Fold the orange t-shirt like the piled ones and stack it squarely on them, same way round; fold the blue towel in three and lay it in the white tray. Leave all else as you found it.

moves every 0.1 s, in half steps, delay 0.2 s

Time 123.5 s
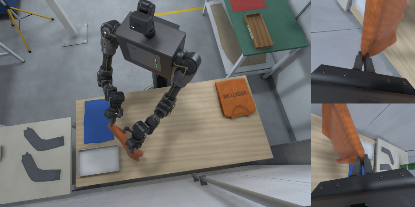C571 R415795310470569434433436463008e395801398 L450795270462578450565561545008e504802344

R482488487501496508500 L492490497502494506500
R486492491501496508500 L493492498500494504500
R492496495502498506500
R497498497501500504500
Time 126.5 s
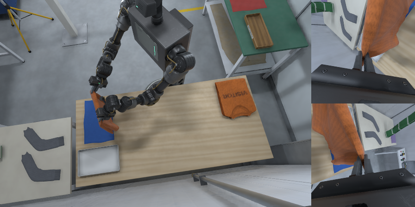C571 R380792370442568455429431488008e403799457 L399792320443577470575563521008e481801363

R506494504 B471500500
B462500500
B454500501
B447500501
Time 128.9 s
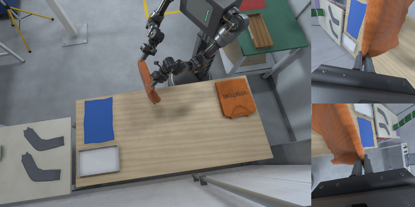C571 R464793429444568453429431485008e485799517 L485792379444577469574563523008e566801426

L506498500 B500500540
R501500497 L503500497 B500500547
R499500498500498500500 B500500554
L502500499500498500500 B500500560
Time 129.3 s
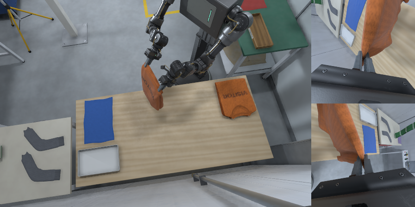C571 R476792415449568447431431477008e485799505 L502792368448577462571563531008e576801424

R504498500 B500500565
L504498500 B500500569
B500500574
B500500577
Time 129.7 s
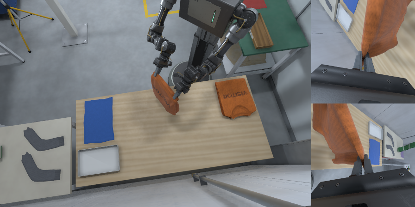C571 R497792395461568438437431464008e488799485 L531792354457577453563563545008e593801423

B500500580
B500500582
R503498501 L503498501 B500500584
B500500585
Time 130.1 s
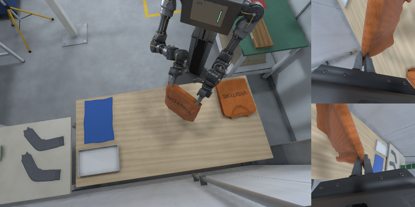C571 R526792376477568430447431450008e497799462 L569792345469577444551563558008e614801426

B500500584
B500500583
B500500582
B500500580
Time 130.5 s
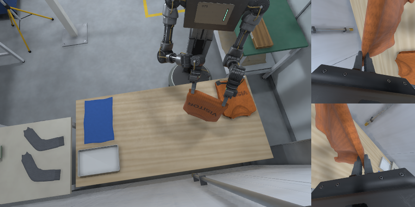C571 R563792365495568427462431439008e513799440 L612792345484577438534563569008e634801435

B500500577
B500500573
B500500568
B500500563
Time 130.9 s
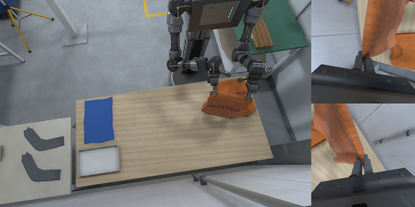C571 R598792363512568428477431431008e531799425 L650792355499577436517563575008e651801448

B500500558
B500500553
B500500546
R498500501 L498500501 B500500538
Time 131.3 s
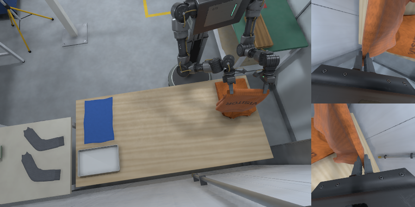C571 R624792366525568431490431428008e548799416 L677792368511577437504563577008e661801460

R496500500 B500500532
B500500525
L497498499 B500500517
R496498500 L497498497 B500500508
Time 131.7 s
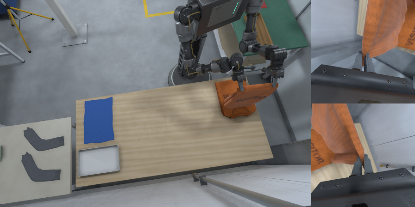C571 R638792371532568434497431428008e557799412 L691792378517577438496563577008e666801467

hold
hold
hold
hold
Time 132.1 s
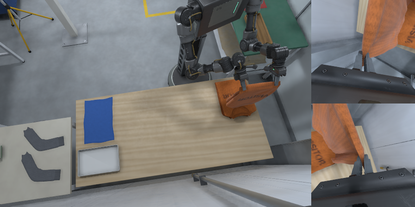C571 R639792371533568434498431428008e558799412 L692792379518577438495563577008e666801468

hold
hold
hold
hold
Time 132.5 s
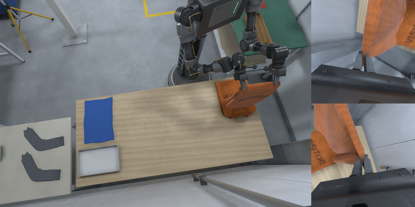C571 R639792371533568434498431428008e558799412 L692792379518577438495563577008e666801468

hold
hold
hold
hold
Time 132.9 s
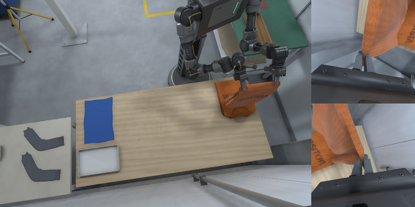C571 R639792371533568434498431428008e558799412 L692792379518577438495563577008e666801468

hold
hold
hold
hold
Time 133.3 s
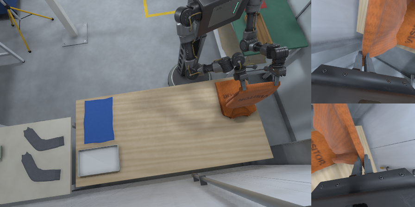C571 R639792371533568434498431428008e558799412 L692792379518577438495563577008e666801468

hold
R499500498 L499500498
R500500496 L500500496
R501500491 L503500490
R501498487 L503500486
R504500481 L503500480
R504500477499500503500 L503500475
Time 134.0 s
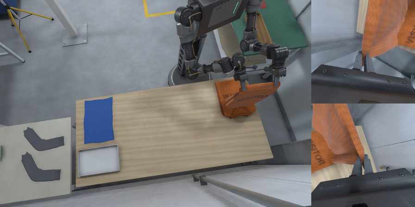C571 R639792370533568434498431428008e558799412 L692792378518577438495563577008e667800467

R504502473 L504500471498500501500
R505502468500502504500 L504502466499500503500
R503506464500502506500 L505506464499500503500
R505506462498502507500 L505506462497500503500
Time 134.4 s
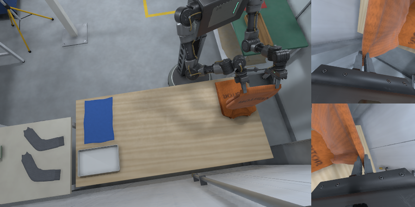C571 R640792365532568434498431428008e559797410 L693793372517576438495564577008e669798465

R505508462497502510500 L505510462497500503500
R505510462497504510500 L505508462497500503500
R505512462498504511500 L505512462498502505500
R505514462498504511500 L506512461496502506500
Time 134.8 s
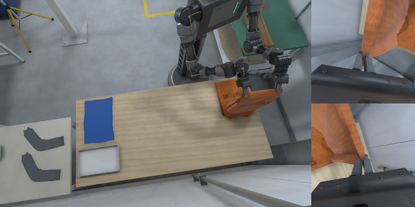C571 R641794357527569433501430429008e561794406 L694794365516576437493564576008e671795461

R505514464497504514500 L505514464496500506500
R504516466497504514500 L506516466497500503500
R504518466498504511500 L504518466497500503500
R504522466497502510500 L504522466496500506500
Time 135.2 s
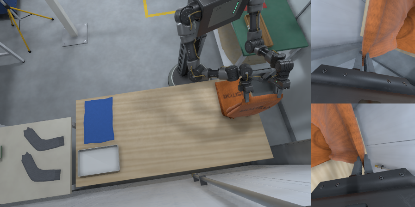C571 R642797350518570431505429430008e563788401 L695797357512576436492565575008e672792458

R503524469497502510500 L504524471
R503526473497502510500 L503526473497500503500
R504528481499502509500 L504528481497500503500
R502526489499502509500 L502528489
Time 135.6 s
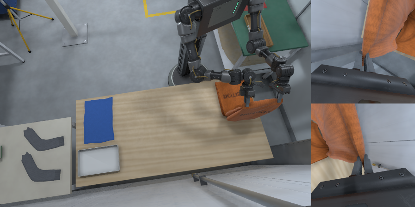C571 R643802343512570429509428431008e564784398 L696802350510575434490566574008e673789456

R501524497500502506500 L501524497
R500522504500502504500 L500520504498500501500
R498518507 L498516507
R498514507499500503500 L497514508499500503500
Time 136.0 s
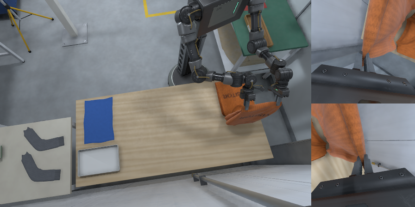C571 R644807341507570429511429431008e566783397 L696807348509574433489567573008e674790457

R498510507 L498510507
R500506504 L500506504
hold
R499500503
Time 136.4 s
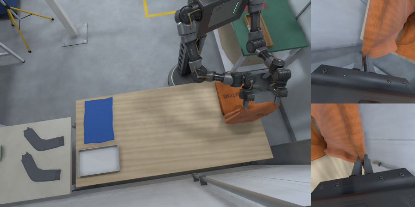C571 R643810342506570429512429431008e565783397 L696810349508574433489567573008e673791458

L499500503
hold
hold
hold
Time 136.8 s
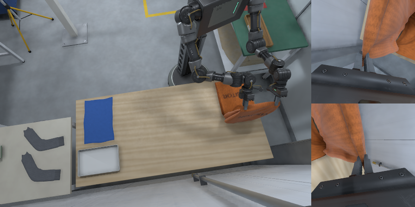C571 R643810342506570429512429431008e565783397 L696810350508574433489567573008e673791458

hold
L501498502
R501498502
hold
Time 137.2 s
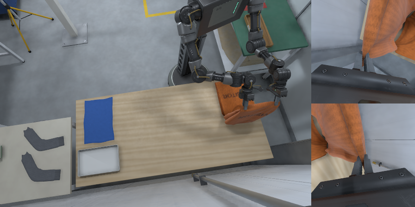C571 R643810342506570429512429431008e565783397 L696810350508574433489567573008e673792458

hold
hold
hold
hold
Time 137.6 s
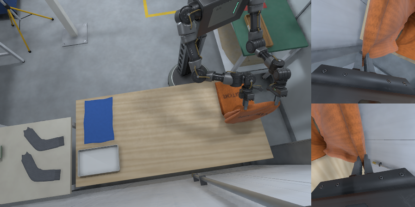C571 R643810343506570429512429431008e565783397 L696810350508574433489567573008e673792458

hold
hold
hold
hold
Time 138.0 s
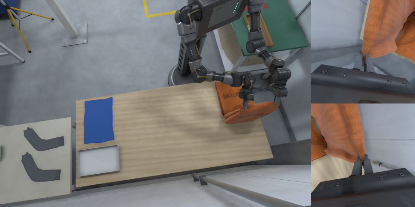C571 R643810343506570429512429431008e565783397 L696810350508574433489567573008e673792458

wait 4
R501502502 L501502504498500501500
R504506505 L504506505
R506512510499500503500 L506512510
R508518516 L508518516
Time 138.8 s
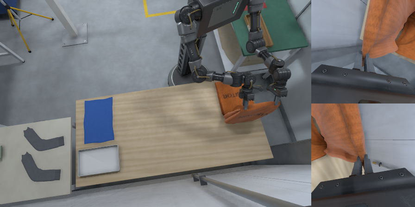C571 R644810343506570429512429431008e565783398 L696811350508573433488568573008e673792459

R509526524 L509526524
R508532531 L508532531e489526528
R502538538 L504536537
R496538540 L498538539497500499500
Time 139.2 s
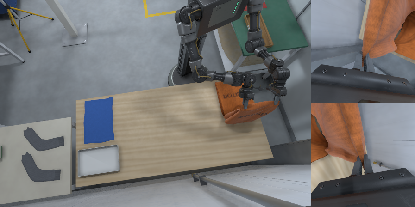C571 R645815346505570428512428431008e566784398 L698815353508573433489568573008e672796463

R494536541501500497500 L494536541
R495534543500500496500 L495534543499500498500
R495532543500498496500 L495530543
R493532543500498496500 L495530543
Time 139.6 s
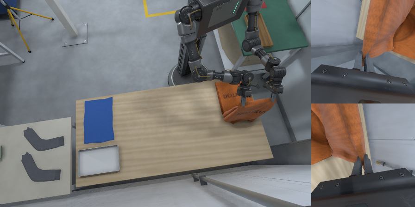C571 R645822354506570428511428431008e564786400 L697822361508573432489569572008e670802471

R492530541502498495500 L492530541499500498500
R492530541502498495500 L492532541
R492530541500498496500 L492532541499500498500
R493534543500498496500 L493532543499500498500
